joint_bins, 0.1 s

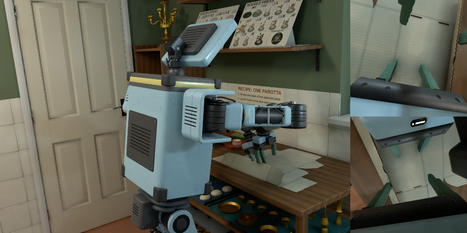R joints 92 18 -99 89 74 -76 -16, 483 -49 80, 15 0 -99, 99 0 15, 98. L joints 76 20 -86 72 88 -59 -44, 512 25 18, 0 -44 -90, -100 0 -1, 59. Torso joints 509. Base. Camera -680 -1137 650, 50 84 -21, 85 -53 -7

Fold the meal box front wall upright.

125 126 127 121 126 131 124 231 128 128 128 127 128 128 127 139 128 128 128 128
